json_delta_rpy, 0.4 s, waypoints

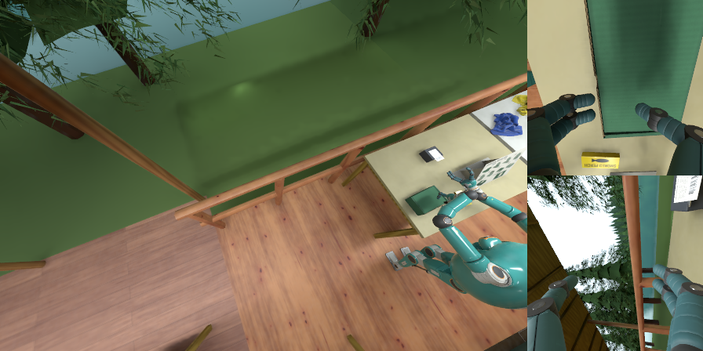R 654 -218 222, 95 24 22, 19 14 -97, 107, tips 0 -62 146, 12 61 147, -12 62 147. L 479 -20 118, 2 -2 -100, 100 0 2, 51, tips 0 35 134, 12 -33 133, -12 -33 133. Base. Camera 570 1366 1616, 38 -6 -92, -31 -95 -7

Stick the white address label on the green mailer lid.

{"right": {"position": {"x": 63.9, "y": 1.8, "z": -41.1}, "rotation": {"roll": -0.2, "pitch": 17.0, "yaw": -7.1}, "grip": 0.64, "thumb": {"thumb_x": 0.0, "thumb_y": 9.8, "thumb_z": -0.3}, "index": {"index_x": 0.0, "index_y": -18.8, "index_z": 0.0}, "middle": {"middle_x": 0.0, "middle_y": -17.5, "middle_z": -0.5}}, "left": {"position": {"x": 13.3, "y": 32.8, "z": 8.4}, "rotation": {"roll": -0.8, "pitch": -2.4, "yaw": -16.7}, "grip": 0.32, "thumb": {"thumb_x": 0.0, "thumb_y": -5.7, "thumb_z": -4.7}, "index": {"index_x": 0.0, "index_y": 5.6, "index_z": -3.2}, "middle": {"middle_x": 0.0, "middle_y": 5.2, "middle_z": -2.7}}, "base": {"forward": 0.1, "left": 0.0, "turn_left": 0.0}}
